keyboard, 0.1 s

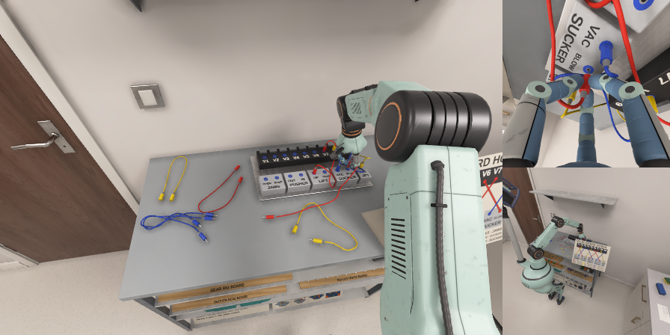R 369 582 563, 30 96 2, -14 3 99, 8, tips 0 -12 147, 10 6 147, -10 7 146. Base. Camera 1523, 0 73 68, 100 0 0

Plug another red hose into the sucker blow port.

> f1 x8
